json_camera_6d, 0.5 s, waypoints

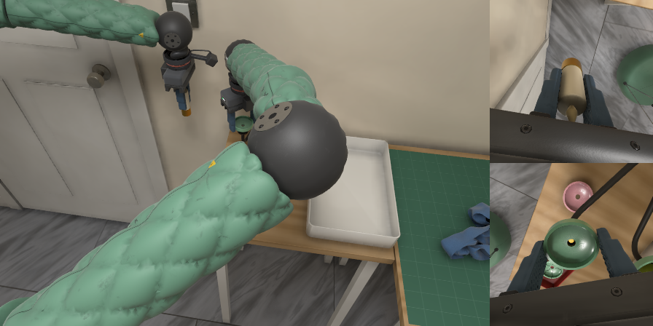R -6 -115 1017, 0 66 75, 86 -39 34, 58. L -167 -170 991, -1 66 75, -20 74 -65, 24. Camera 852, 0 -66 -75
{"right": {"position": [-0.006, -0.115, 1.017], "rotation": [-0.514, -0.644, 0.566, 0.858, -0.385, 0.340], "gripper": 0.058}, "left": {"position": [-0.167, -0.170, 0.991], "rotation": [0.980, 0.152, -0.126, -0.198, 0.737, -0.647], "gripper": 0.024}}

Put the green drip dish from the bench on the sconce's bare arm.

{"right": {"position": [-0.006, -0.106, 1.026], "rotation": [-0.514, -0.644, 0.566, 0.858, -0.386, 0.340], "gripper": 0.053}, "left": {"position": [-0.167, -0.171, 0.991], "rotation": [0.980, 0.152, -0.126, -0.198, 0.736, -0.647], "gripper": 0.018}}
